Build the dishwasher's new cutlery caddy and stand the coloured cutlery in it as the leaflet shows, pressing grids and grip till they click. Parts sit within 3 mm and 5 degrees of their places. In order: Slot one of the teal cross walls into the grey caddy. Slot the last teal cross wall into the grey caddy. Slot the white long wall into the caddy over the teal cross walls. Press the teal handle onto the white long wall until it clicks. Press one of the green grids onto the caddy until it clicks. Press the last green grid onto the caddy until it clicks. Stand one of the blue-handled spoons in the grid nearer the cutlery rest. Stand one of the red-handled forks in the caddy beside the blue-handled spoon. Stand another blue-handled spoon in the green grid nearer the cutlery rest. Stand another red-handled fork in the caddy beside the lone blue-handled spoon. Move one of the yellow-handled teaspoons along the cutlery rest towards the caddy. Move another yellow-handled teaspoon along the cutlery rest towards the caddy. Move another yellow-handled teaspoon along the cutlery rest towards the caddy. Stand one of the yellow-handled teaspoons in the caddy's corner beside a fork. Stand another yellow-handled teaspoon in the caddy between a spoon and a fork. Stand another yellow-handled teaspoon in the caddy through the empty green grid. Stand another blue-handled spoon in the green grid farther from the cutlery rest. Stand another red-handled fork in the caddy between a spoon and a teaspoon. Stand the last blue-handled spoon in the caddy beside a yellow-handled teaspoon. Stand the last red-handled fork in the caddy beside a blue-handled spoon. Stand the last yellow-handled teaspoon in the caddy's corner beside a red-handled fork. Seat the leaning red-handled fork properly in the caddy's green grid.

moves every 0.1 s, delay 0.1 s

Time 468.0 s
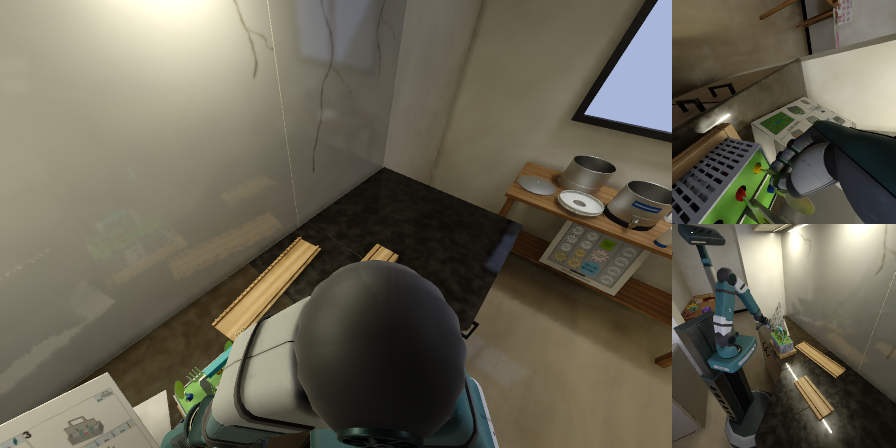C543 R428664277472579555424517437001t514538625i523555626m506554625e506539265

Rt500496500i500504500m500505500
R501501501t500496500i500504500
Ri500504500
hold
Rt501499500m500501500
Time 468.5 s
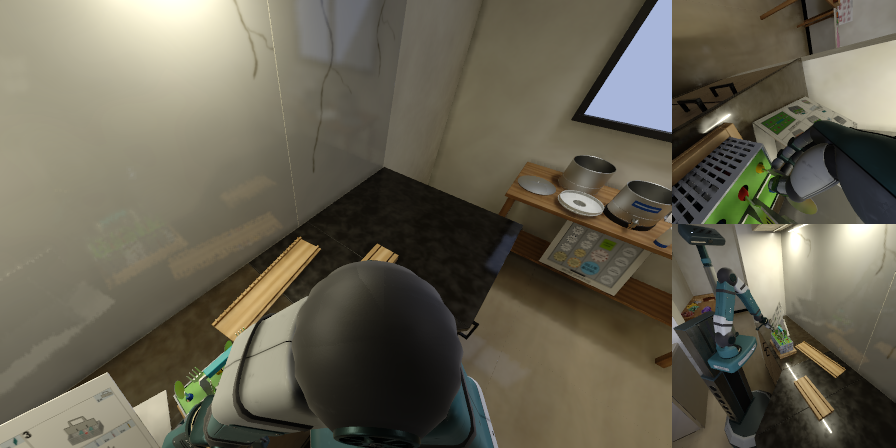C543 R428665277472579555424517437011t514534625i523560626m506559625e506540265

hold
Rm500501500
R500493500
R500484500
R501477500
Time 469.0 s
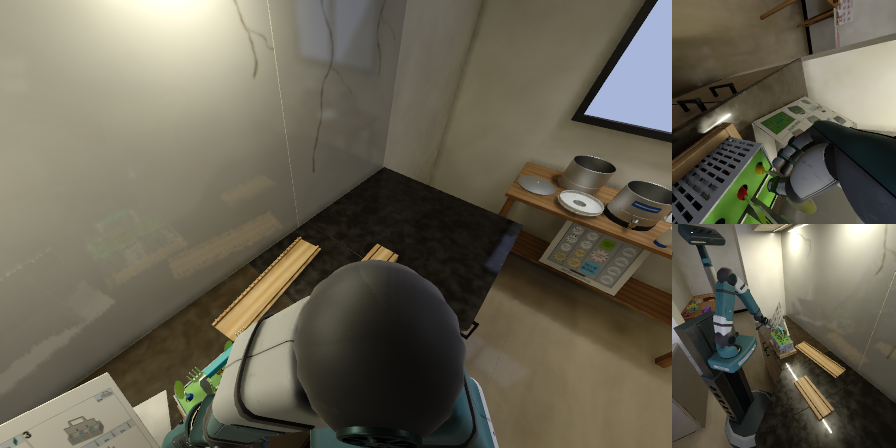C543 R428663277472579555424517437012t515533625i523561626m506560625e509538265

R500473500m500501500
R501473502500501499500t500499500i500501500m500502500
R502475504499502498500
R507480509499503496500
R513486516498506492500t500499500
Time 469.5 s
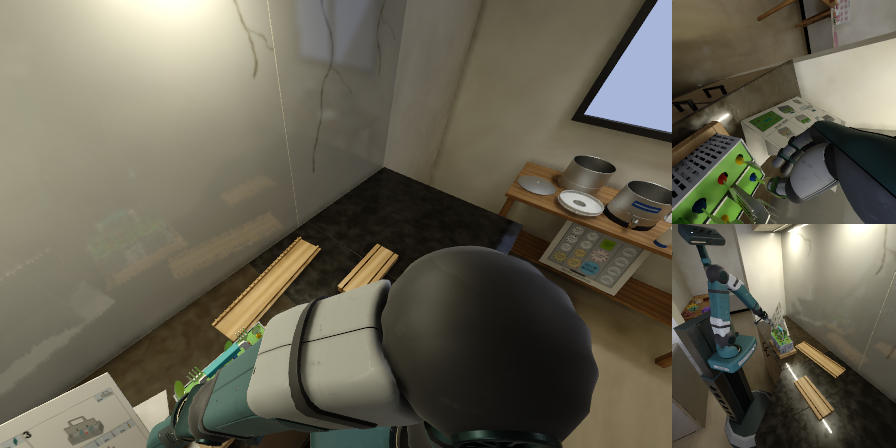C543 R429649278475580555423518438014t515533625i523561626m506562625e522534264

R515490519498507491500
R513491518498506492500
R510493515498505493500
R507496511499504495500
R503498507
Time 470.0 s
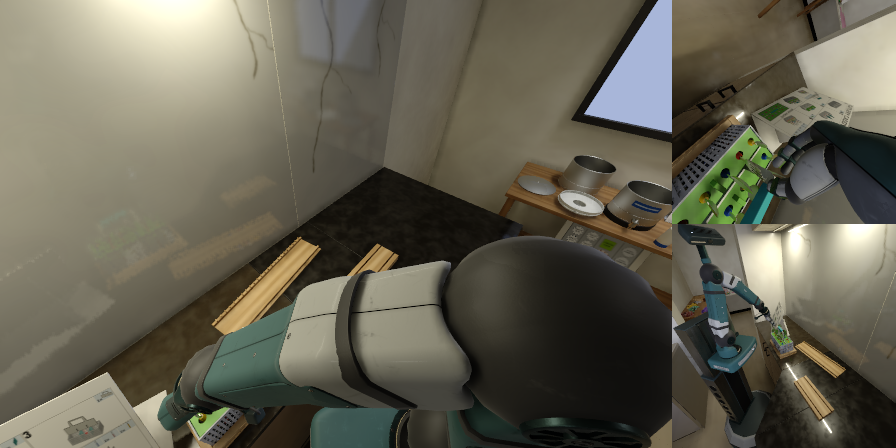C543 R436644286492584553420527446015t515532625i523562626m506562625e527533264

R501499503500501499500
R501500501
hold
hold
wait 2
R497510502
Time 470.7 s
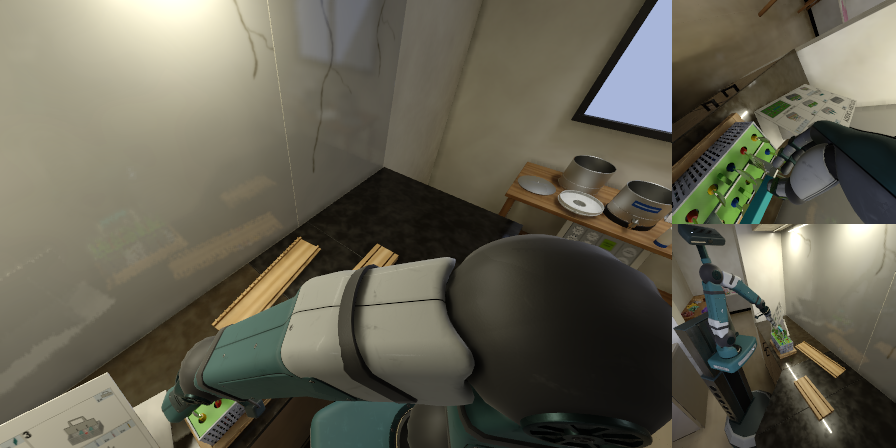C543 R437644288494584553420528447015t515532625i523562626m506562625e528533265

R493521503500500501500
R493526501
R495525498
R498520497
R499514497500499500500
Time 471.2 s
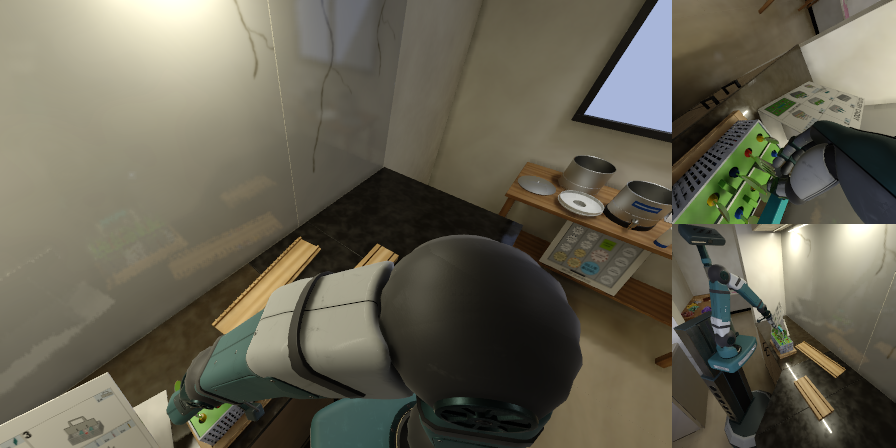C543 R434655288493584553420527447015t515532625i523562626m506562625e516536267

R499507498
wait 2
Rt500502499i500498499
Rt500502500i500499500m500498500
Rt500505500i501494500m500495500
Ri500495500
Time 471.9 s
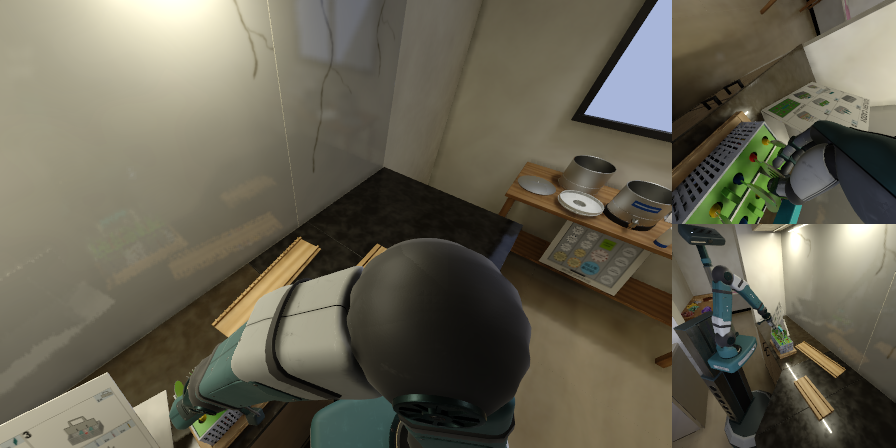C543 R434658287493584553420527446012t515533624i523560625m506561625e514537267

Rt500505500i500494500m500495500
Rt500505500i500494500m500495500
Rt500505500i500496500m500495500
Rt500500499i500500499m500495500
Rt501505498i499496498m500500499
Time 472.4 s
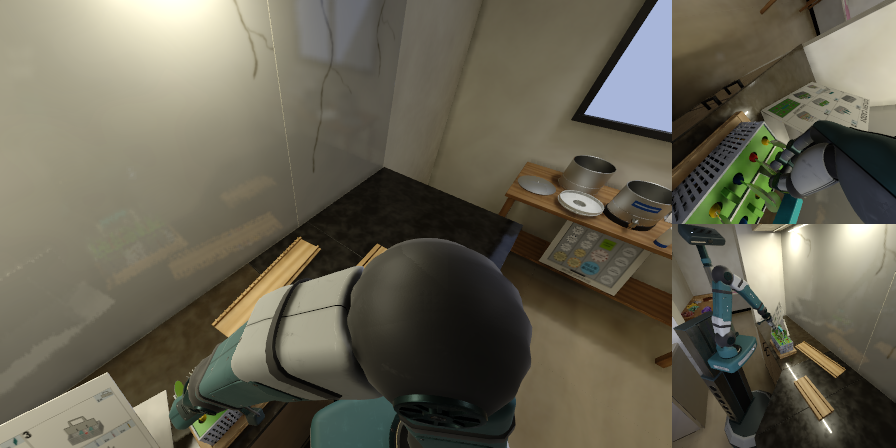C543 R434658287493584553420527446002t515537625i524555627m506554625e514537267

Rt501509497i499494498m500499499
Rt501512496i498492498m500498498
hold
hold
Rt500509497
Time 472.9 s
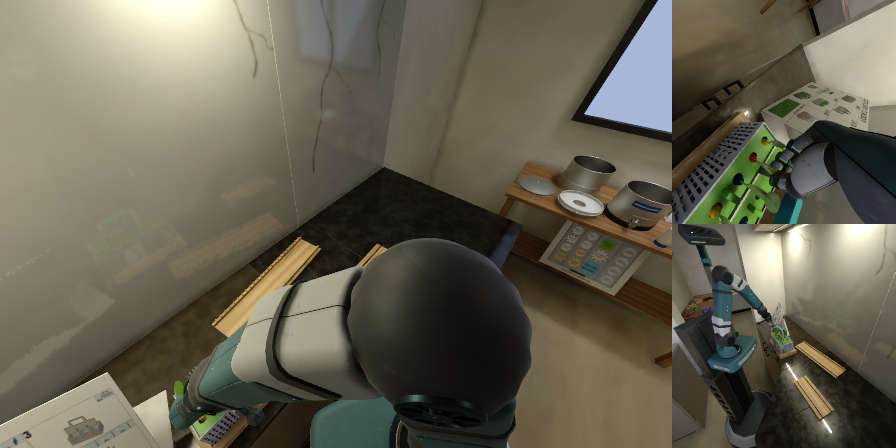C543 R434658287493584553420527446000t515539624i524554626m507553624e514537267

hold
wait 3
R501500503
hold
hold
hold
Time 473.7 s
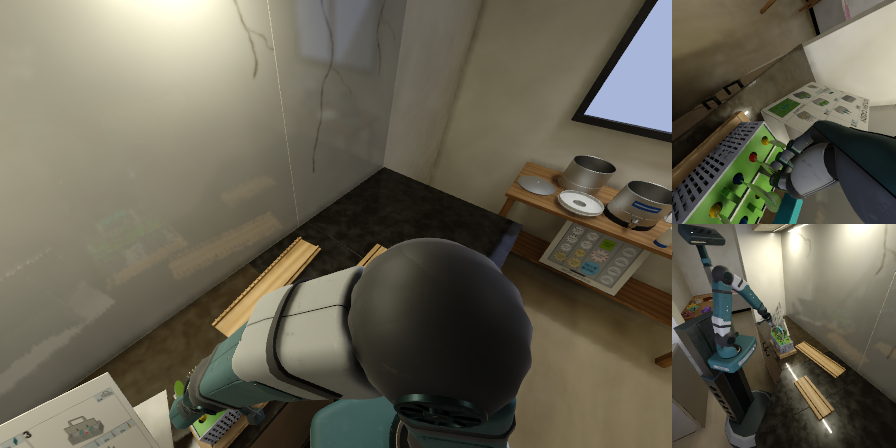C543 R434658287493584553420527446000t515539624i524554626m507553624e514536267

R501500500
R501499498500499500500
R501498497
R501497497500498500500
R501497497
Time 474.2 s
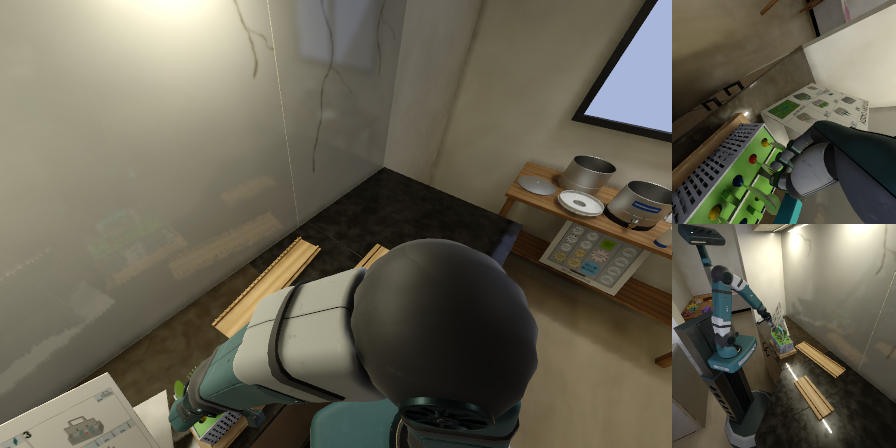C543 R434657286492584553421527445000t515539624i524554626m507553624e515536266

R501497497500499500500
R501498498
hold
R500500500
hold
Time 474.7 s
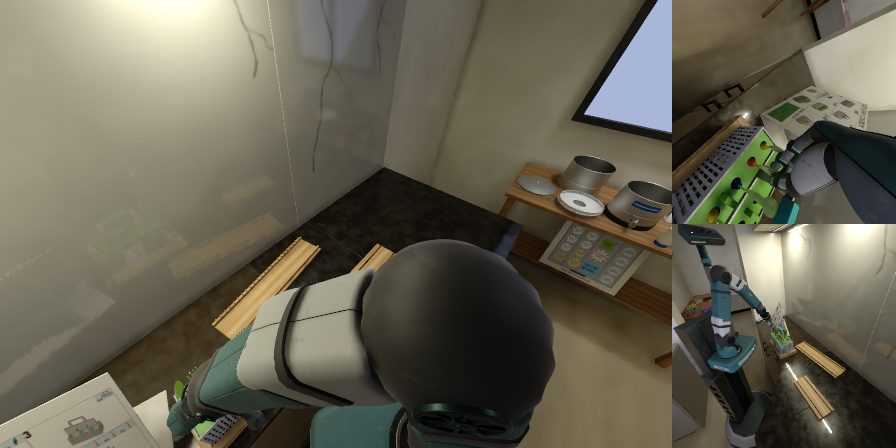C543 R434656285491584553422527444000t515539624i524554626m507553624e516536266

hold
hold
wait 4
R500499498500499500500
R500500497
R500502499
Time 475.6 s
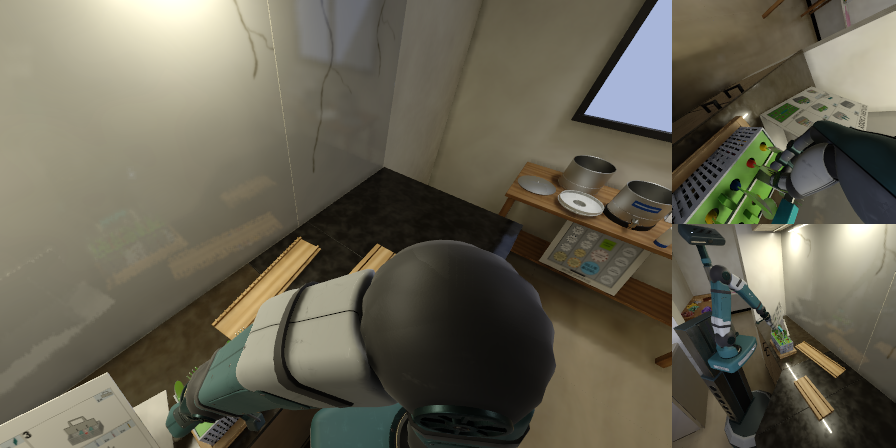C543 R434656284491584553422527444000t515539624i524553626m507553624e516536266

R500504500
R500503500
hold
hold
Rt499507498i499495498m500499499
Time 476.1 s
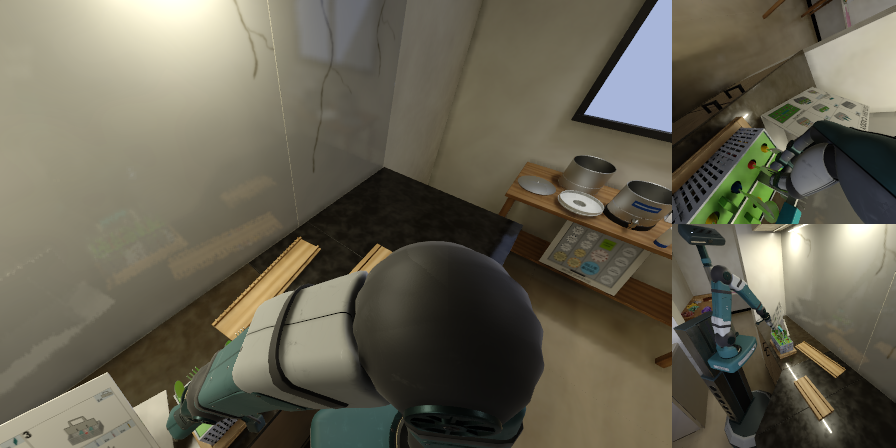C543 R434657284491584553422527444000t515539624i524553626m507553624e515536266

Rt500502500i500498500m500499500
Rt500499500i500501500m500501500
Rt500497500i500503500m500503500
Rt500495500i500506500m500505500
Rt500494499i500509499m500507500
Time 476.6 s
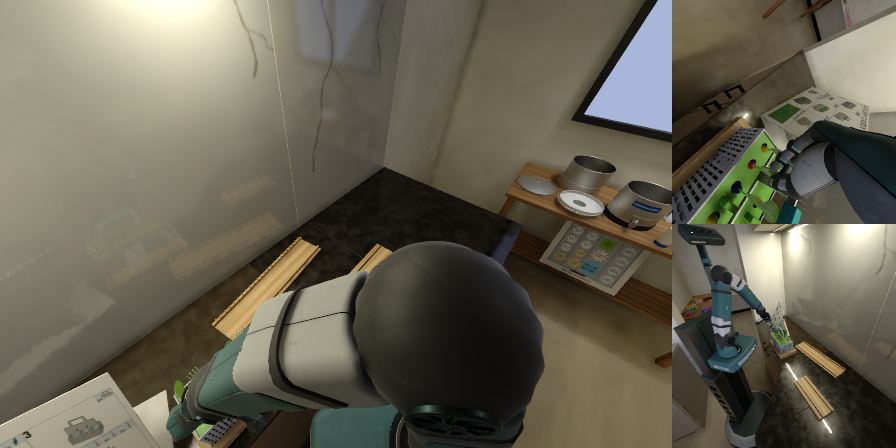C543 R434657284491584553422527444006t515535624i524557626m507556624e515536266

Rt500497500i500505499m500505501
hold
R500498500
R500489500i500499500
R500478500
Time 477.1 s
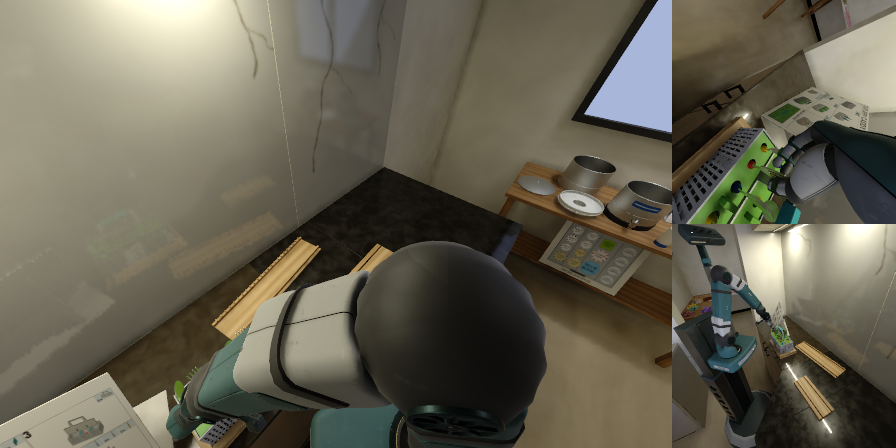C543 R434654284491584553422527444012t515533624i524561625m507560625e517536266

R501471500
R500469501t500494500i500506500m500506500
R499470503500501499500t500482500i500518500m500518500
R497473507500502497500t500482500i500518500m500518500
R491474517499504493500
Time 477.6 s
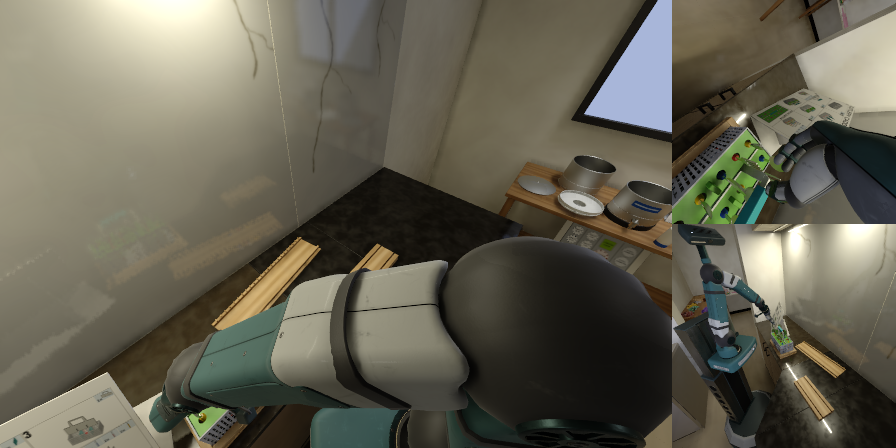C543 R433639285493585553422528444039t515520625i524574625m507574625e528533264

R486476526498507490500
R486478527497508489500
R488480524497507490500
R491484519498505492500
R494488515498503495500
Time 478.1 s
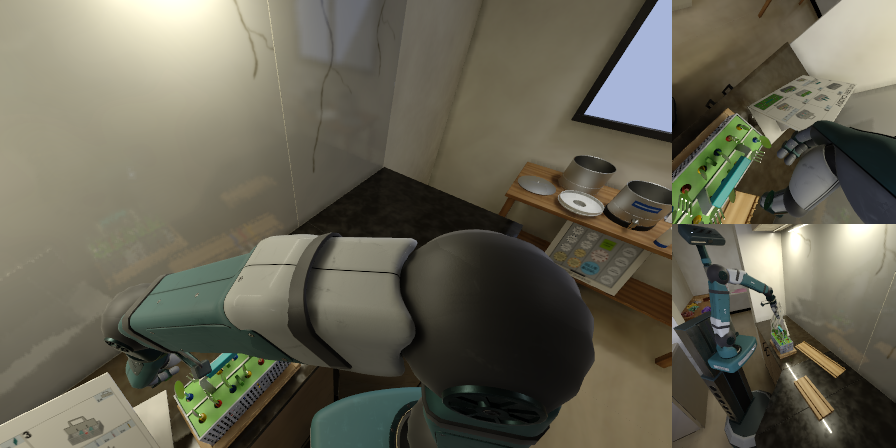C543 R427628297515587548422540452049t515515624i524579625m507579625e519535268

R497494509499502497500
hold
hold
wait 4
R500499500
hold
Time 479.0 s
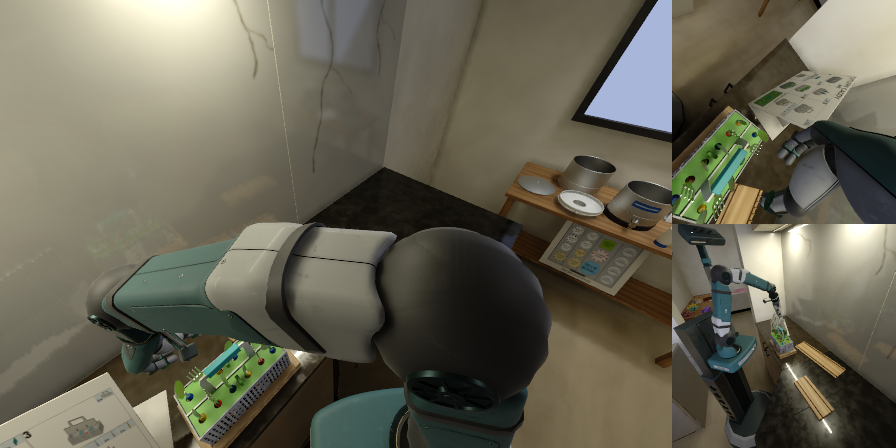C543 R427626299518586547422542453049t515515624i524579625m507579625e517536269

hold
hold
hold
hold
hold
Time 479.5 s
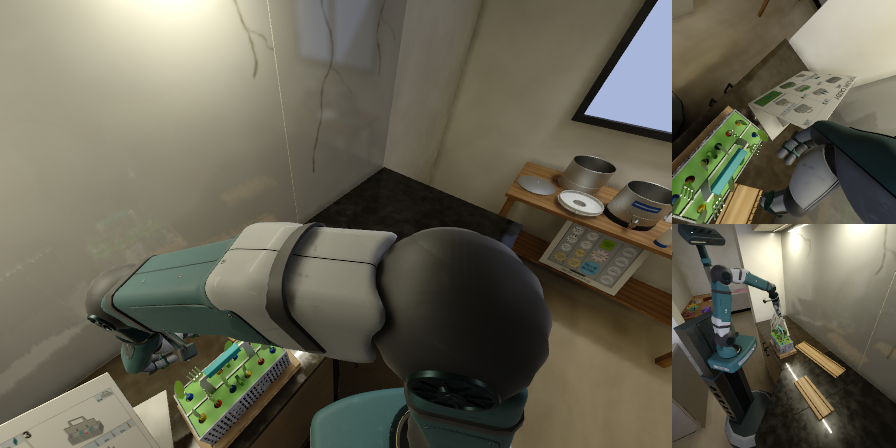C543 R427626299518586547422542453049t515515624i524579625m507579625e517536269

hold
hold
hold
hold
hold
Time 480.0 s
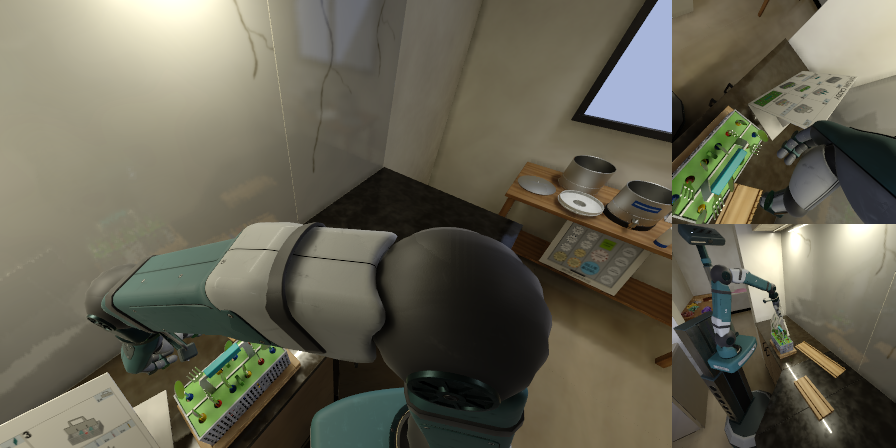C543 R427626299518586547422542453049t515515624i524579625m507579625e517536269

done
